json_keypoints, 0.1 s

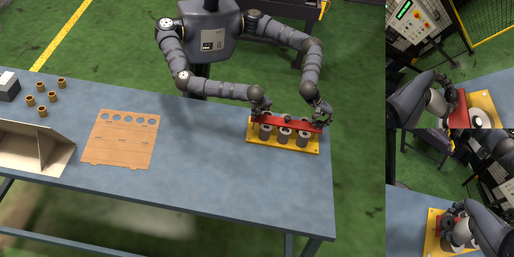R 508 106 123, -1 0 -100, -61 79 0, 32, tips 16 23 124, 24 70 125, 7 69 125, -10 43 56, -22 42 51. L 636 364 123, 0 0 -100, -15 -99 0, 32, tips 15 -24 124, 24 -70 125, 6 -70 125, -10 -43 56, -22 -42 51. Base. Camera 1678 -592 1371, -66 22 -72, 27 96 5
{"right": {"points": [508.5, 106.5, 242.8, 523.4, 85.8, 122.8, 492.1, 126.8, 122.9], "thumb": [15.7, 22.8, 124.1], "index": [24.5, 69.6, 125.3], "middle": [6.8, 69.1, 125.1], "ring": [-10.0, 42.9, 55.9], "little": [-21.8, 41.7, 50.8]}, "left": {"points": [636.1, 363.6, 242.9, 632.1, 338.3, 122.8, 639.8, 389.5, 123.0], "thumb": [15.3, -23.6, 123.8], "index": [23.7, -70.3, 124.7], "middle": [6.3, -70.2, 125.0], "ring": [-10.0, -42.8, 55.9], "little": [-22.0, -42.0, 50.8]}, "base": [0.0, 0.0, 0.000]}

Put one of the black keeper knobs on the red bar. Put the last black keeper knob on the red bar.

{"right": {"points": [508.6, 106.6, 242.7, 519.3, 91.8, 122.6, 496.8, 121.2, 122.7], "thumb": [19.6, 62.8, 108.1], "index": [21.1, 47.7, 118.1], "middle": [5.7, 49.2, 116.9], "ring": [-10.1, 43.2, 55.8], "little": [-21.2, 40.9, 51.5]}, "left": {"points": [636.7, 364.7, 242.8, 633.8, 346.9, 122.7, 639.2, 383.0, 122.8], "thumb": [18.8, -60.4, 108.9], "index": [21.2, -50.4, 118.0], "middle": [5.8, -53.1, 118.6], "ring": [-10.1, -43.1, 55.8], "little": [-21.6, -42.1, 50.7]}}
